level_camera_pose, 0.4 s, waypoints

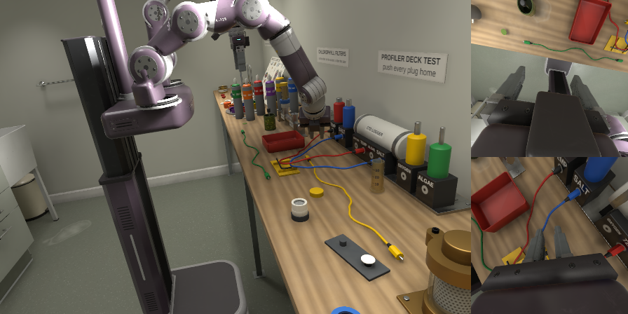R 238 351 1021, 18 80 58, 96 0 -29, 22. L 4 124 1315, 0 100 0, 13 0 -99, 94. Base. Camera 1293, -5 36 93, 99 13 0
R559588505518580558596500471022 L501531579500600500513500401094 B500500500

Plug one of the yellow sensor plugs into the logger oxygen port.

R553593497495580560600500508022
